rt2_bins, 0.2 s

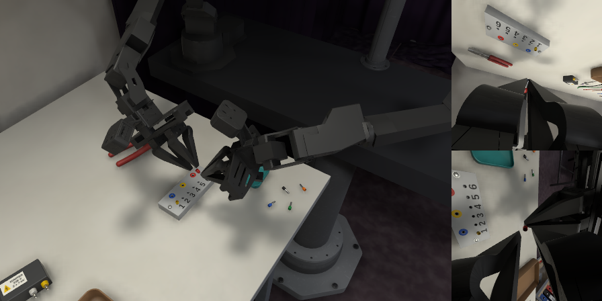R 523 -134 942, -1 70 -72, -23 70 68, 16. L 513 -106 925, 26 -76 -59, 95 30 3, 3. Camera 846 181 1433, -57 -41 -71, -58 82 -1

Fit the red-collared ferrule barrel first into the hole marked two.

0 129 128 125 129 125 127 191 128 128 128 128 128 128 255
